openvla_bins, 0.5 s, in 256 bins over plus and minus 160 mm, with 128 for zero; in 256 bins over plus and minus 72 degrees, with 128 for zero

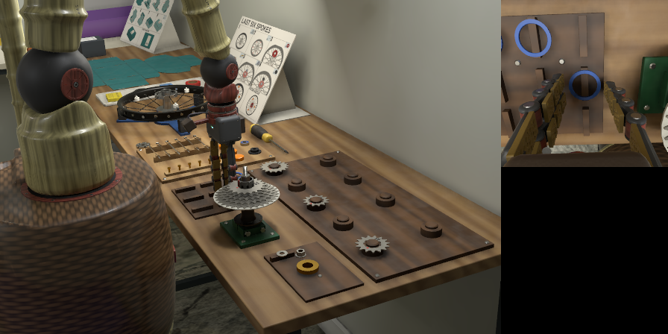R -53 45 1568, 5 92 38, 41 33 -85, 51. Camera 1487, -6 -92 -38

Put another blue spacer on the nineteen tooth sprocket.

129 140 133 128 128 128 98
